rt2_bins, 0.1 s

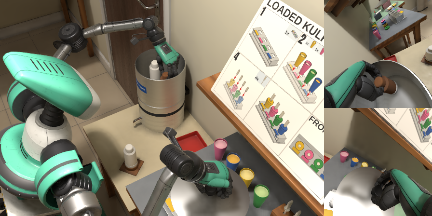R 456 -461 1025, 1 0 -100, 99 -16 1, 25, tips 15 26 124, 21 66 125, 4 66 125, -12 61 122, -28 63 109. L 636 131 895, -1 0 -100, -27 96 1, 23, tips 14 -28 124, 24 -67 125, 6 -66 126, -10 -40 64, -21 -39 58. Base. Camera 113 -866 1887, 31 61 -73, 88 -47 -2

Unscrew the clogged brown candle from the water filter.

0 128 128 128 128 128 128 229 128 128 128 128 128 128 128 128 128 128 128 128 128 128 128 127 128 128 130 128 169 235 128 128 128 127 129 127 128 129 128 128 128 127 128 128 128 128 128 128
